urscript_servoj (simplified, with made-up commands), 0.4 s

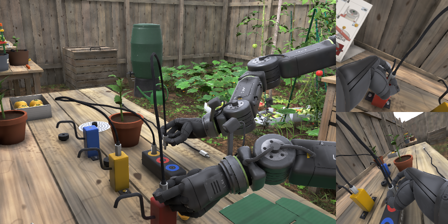R joints 72 20 -90 72 5 -75 168, 731 -133 86, 85 23 -47, 27 -96 2, 3, tips 16 28 91, 17 49 91, 5 38 52, -8 36 47, -18 35 42. L joints 62 16 -62 52 3 -30 133, 797 100 100, 65 -63 -42, -70 -71 -2, 5, tips 16 -27 90, 16 -51 92, 6 -38 52, -9 -36 47, -18 -35 43. Torso joints 678. Base. Camera 905 534 391, -25 -92 -31, -96 26 2
right: servoj([1.2487, 0.3560, -1.5731, 1.2516, 0.0798, -1.3089, 2.9302])
right: rq_move(246)
right: set_thumb([0.016, 0.028, 0.091])
right: set_index([0.017, 0.049, 0.091])
right: set_middle([0.005, 0.038, 0.052])
right: set_ring([-0.008, 0.036, 0.047])
right: set_little([-0.018, 0.035, 0.042])
left: servoj([1.0863, 0.2821, -1.0839, 0.9149, 0.0476, -0.5271, 2.3218])
left: rq_move(240)
left: set_thumb([0.016, -0.027, 0.090])
left: set_index([0.016, -0.051, 0.092])
left: set_middle([0.006, -0.038, 0.052])
left: set_ring([-0.009, -0.036, 0.047])
left: set_little([-0.018, -0.035, 0.043])
set_torso([0.678])
set_base([0.000, 0.000, 0.0000])

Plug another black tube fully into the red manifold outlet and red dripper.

right: servoj([1.2488, 0.3567, -1.5734, 1.2533, 0.0792, -1.3101, 2.9305])
right: rq_move(255)
right: set_thumb([0.016, 0.038, 0.087])
right: set_index([0.017, 0.040, 0.086])
right: set_middle([0.005, 0.037, 0.053])
right: set_ring([-0.008, 0.036, 0.046])
left: servoj([1.1123, 0.3124, -1.0844, 0.9699, 0.1284, -0.5697, 2.2743])
left: rq_move(218)
left: set_thumb([0.014, -0.022, 0.091])
left: set_index([0.014, -0.056, 0.091])
left: set_middle([0.006, -0.038, 0.058])
left: set_ring([-0.009, -0.035, 0.051])
left: set_little([-0.018, -0.033, 0.047])
set_base([0.000, 0.000, 0.0003])
